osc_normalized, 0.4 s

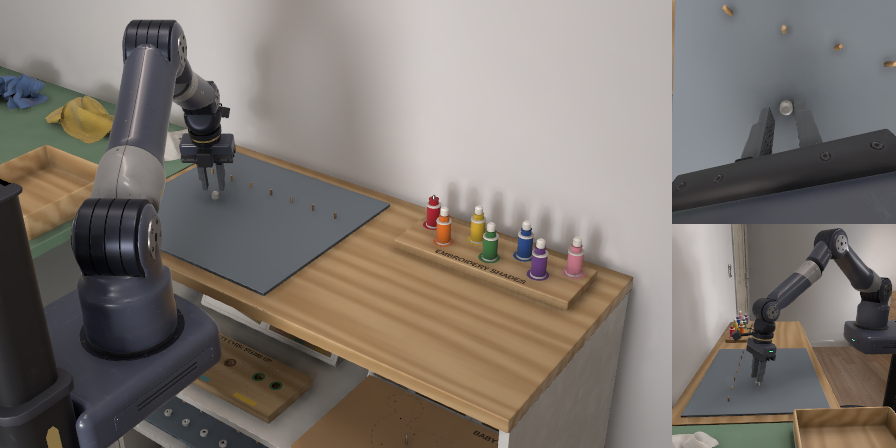R 596 332 44, 15 9 -98, 53 -85 0, 26. Base. Camera -700 -991 1009, 69 52 -51, 59 -80 -3

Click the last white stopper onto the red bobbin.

[0.001, -0.006, -0.017, 0.000, 0.000, 0.000, 0.53, 0.000, 0.000, 0.000]
